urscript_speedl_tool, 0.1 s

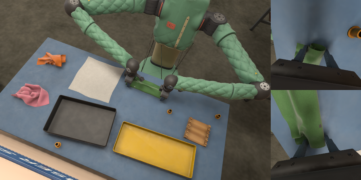R 63 1076 601, 0 100 0, -37 0 -93, 58. L 298 1076 502, 0 100 0, -37 0 -93, 57. Base. Camera 1089, 8 89 45, 100 -9 0

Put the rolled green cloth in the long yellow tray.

speedl(in_tool([-0.004, -0.001, 0.005, 0.03, -0.01, 0.00]), a=5) # right
rq_move(128) # right
speedl(in_tool([0.000, -0.003, 0.000, 0.04, 0.01, 0.00]), a=5) # left
rq_move(130) # left
set_base([0.000, 0.000, 0.00])
